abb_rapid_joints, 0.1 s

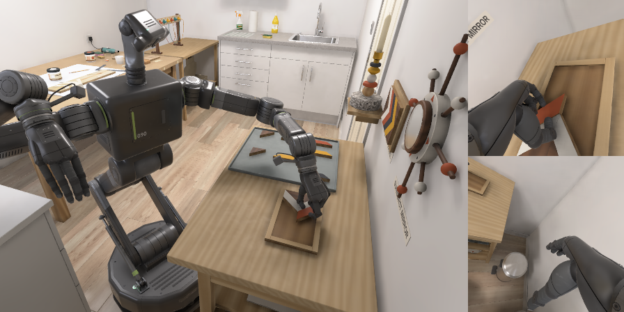R joints 126 88 -73 132 -84 97 -136, 333 -341 258, 0 0 -100, 100 0 0, 96, tips 15 -12 123, 21 106 124, 4 106 125, -13 107 122, -28 104 102. L joints 82 41 -75 77 69 -57 19, 648 207 20, -2 -4 -100, -94 33 0, 13, tips 18 -27 107, 17 -65 109, 6 -45 63, -10 -42 56, -22 -42 51. Torso joints 213. Base. Camera 964 -464 663, -59 61 -53, 71 71 2
T_ROB_R: MoveAbsJ [125.8,88.3,-73.1,132.3,-84.2,96.7,-135.8], vmax, fine, tool0;
T_ROB_R: g_MoveTo 96.0;
T_ROB_R: Set_thumb [15.0,-12.0,123.1];
T_ROB_R: Set_index [21.1,105.6,124.2];
T_ROB_R: Set_middle [4.0,106.3,125.3];
T_ROB_R: Set_ring [-12.5,106.7,121.6];
T_ROB_R: Set_little [-28.1,104.4,102.2];
T_ROB_L: MoveAbsJ [82.0,40.6,-74.8,77.5,69.0,-56.8,19.1], vmax, fine, tool0;
T_ROB_L: g_MoveTo 13.0;
T_ROB_L: Set_thumb [17.6,-26.8,107.0];
T_ROB_L: Set_index [17.3,-65.1,108.6];
T_ROB_L: Set_middle [6.4,-44.6,62.8];
T_ROB_L: Set_ring [-10.1,-42.4,56.2];
T_ROB_L: Set_little [-21.8,-41.6,51.2];
Set_torso [212.9];
Set_base [0.0,0.0,0.0];

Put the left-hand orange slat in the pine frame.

T_ROB_L: g_MoveTo 0.0;
T_ROB_L: Set_thumb [17.6,-28.8,106.0];
T_ROB_L: Set_index [18.3,-61.1,107.6];
T_ROB_L: Set_middle [6.4,-44.6,62.7];
T_ROB_L: Set_ring [-10.5,-41.9,56.6];
T_ROB_L: Set_little [-21.2,-40.7,51.8];
Set_base [-0.1,-0.2,0.0];
